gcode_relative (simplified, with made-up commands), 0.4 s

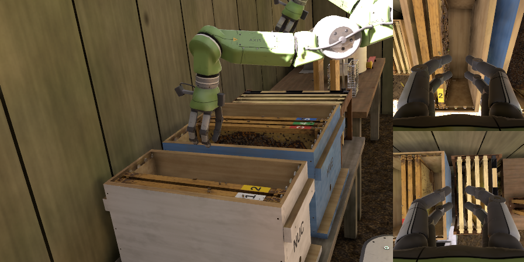R 548 -275 1045, 50 0 -87, -1 -100 0, 25, tips 18 -21 147, 18 21 147, -18 21 147, -18 -21 147. L 566 408 893, 18 -1 -98, 0 -100 1, 25, tips 19 20 146, 18 -21 146, -18 -21 146, -18 21 147. Base. Camera 73 1298 1276, 47 -82 -33, -88 -46 -13

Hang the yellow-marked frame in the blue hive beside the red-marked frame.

T1 G91 G1 X0.1 Y0.3 Z0.0 A0.0 B0.0 C0.0 S25.1
T2 G91 G1 X2.5 Y54.0 Z-29.9 A0.1 B8.4 C0.4 S24.7
